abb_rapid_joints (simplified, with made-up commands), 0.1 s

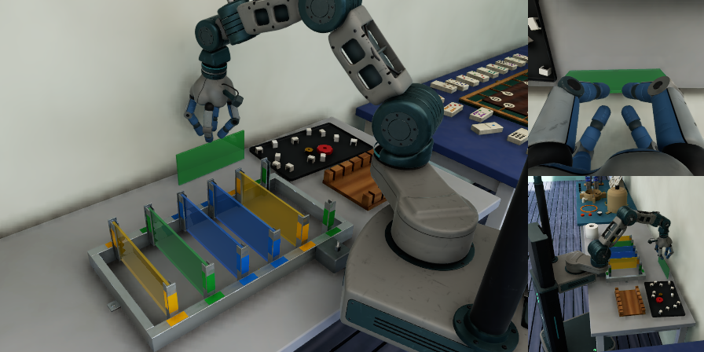R joints 51 -50 36 82 4 55 -29, 649 -156 125, 12 -4 -99, 90 42 9, 32, tips 0 -25 157, 25 0 157, 0 25 158, -25 0 158. Torso joints 584. Base. Camera 0 741 692, 40 -74 -54, -87 -49 2
MoveAbsJ [51.1,-49.8,36.1,81.7,3.8,55.1,-29.3], v10, fine, tool0;
g_MoveTo 31.9;
Set_thumb [0.0,-25.5,157.2];
Set_index [25.4,0.0,157.3];
Set_middle [0.0,25.4,158.0];
Set_ring [-25.2,0.0,157.7];
Set_torso [583.8];
Set_base [0.0,0.0,0.0];

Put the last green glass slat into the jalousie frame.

MoveAbsJ [51.5,-49.7,36.7,81.8,3.7,54.0,-30.7], v60, fine, tool0;
g_MoveTo 31.7;
Set_thumb [0.0,-25.4,157.4];
Set_index [25.9,0.0,157.2];
Set_middle [0.0,25.3,158.0];
Set_ring [-25.0,0.0,157.8];
Set_base [0.3,0.0,0.0];
